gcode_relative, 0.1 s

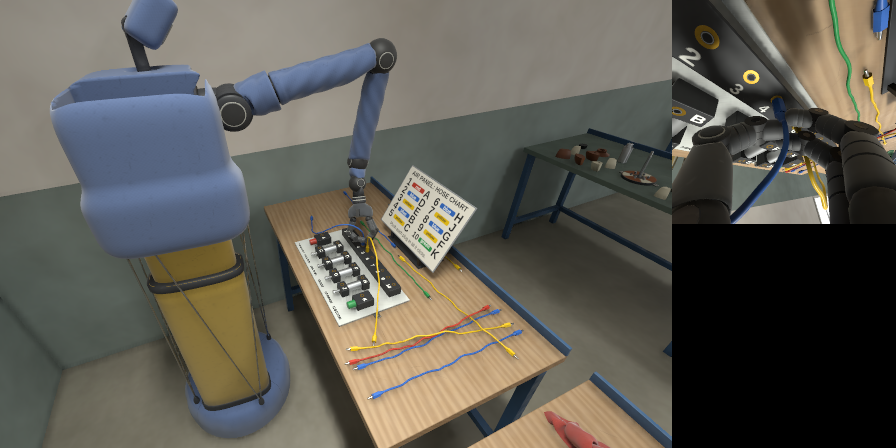R -78 -689 926, -50 7 -86, -51 -83 23, 0, tips 0 -7 155, 15 10 158, -15 1 156. Base. Camera -1175 -232 1847, 79 -24 -57, -30 -95 -2

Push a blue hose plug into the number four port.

G91 G1 X-0.2 Y0.7 Z-3.3
